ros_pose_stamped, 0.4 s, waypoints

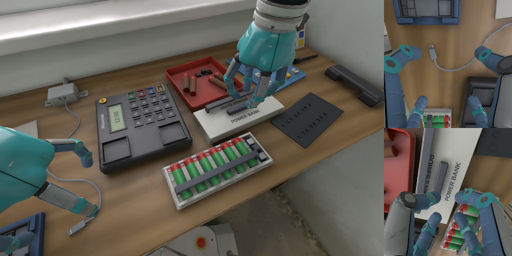R 382 -148 90, 1 0 -100, -99 17 -1, 30, tips 0 -22 123, 21 0 123, 0 21 123, -22 0 123. L 233 165 74, 0 1 -100, 46 89 1, 91, tips 0 52 123, 52 0 123, 0 -52 123, -52 0 123. Base. Head -7 53. Camera 149 -9 312, 59 -7 -80, -12 -99 0
right_pose: {position: {x: 0.3818, y: -0.1477, z: 0.0904}, orientation: {x: -0.644, y: 0.765, z: -0.001, w: 0.004}}
right_gripper: {position: 0.0295}
right_thumb: {thumb_x: 0.0000, thumb_y: -0.0217, thumb_z: 0.1232}
right_index: {index_x: 0.0213, index_y: 0.0000, index_z: 0.1231}
right_middle: {middle_x: 0.0000, middle_y: 0.0213, middle_z: 0.1231}
right_ring: {ring_x: -0.0219, ring_y: 0.0000, ring_z: 0.1232}
left_pose: {position: {x: 0.2330, y: 0.1648, z: 0.0744}, orientation: {x: 0.235, y: 0.972, z: 0.007, w: 0.000}}
left_gripper: {position: 0.0905}
left_thumb: {thumb_x: 0.0000, thumb_y: 0.0518, thumb_z: 0.1234}
left_index: {index_x: 0.0519, index_y: 0.0000, index_z: 0.1233}
left_middle: {middle_x: 0.0000, middle_y: -0.0521, middle_z: 0.1230}
left_ring: {ring_x: -0.0517, ring_y: 0.0000, ring_z: 0.1232}
base: {forward: 0.0000, left: 0.0000, turn_left: 0.000}
head: {pan: -0.119, tilt: 0.931}

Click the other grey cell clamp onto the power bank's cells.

right_pose: {position: {x: 0.4508, y: -0.1916, z: 0.0733}, orientation: {x: -0.538, y: 0.843, z: -0.006, w: 0.004}}
right_gripper: {position: 0.0294}
right_thumb: {thumb_x: 0.0000, thumb_y: -0.0216, thumb_z: 0.1232}
right_index: {index_x: 0.0210, index_y: 0.0000, index_z: 0.1230}
right_middle: {middle_x: 0.0000, middle_y: 0.0211, middle_z: 0.1231}
right_ring: {ring_x: -0.0215, ring_y: 0.0000, ring_z: 0.1231}
left_pose: {position: {x: 0.2330, y: 0.1648, z: 0.0742}, orientation: {x: 0.235, y: 0.972, z: 0.007, w: 0.000}}
left_gripper: {position: 0.0912}
left_thumb: {thumb_x: 0.0000, thumb_y: 0.0526, thumb_z: 0.1234}
left_index: {index_x: 0.0523, index_y: 0.0000, index_z: 0.1232}
left_middle: {middle_x: 0.0000, middle_y: -0.0526, middle_z: 0.1229}
left_ring: {ring_x: -0.0517, ring_y: 0.0000, ring_z: 0.1231}
base: {forward: 0.0001, left: 0.0000, turn_left: 0.000}
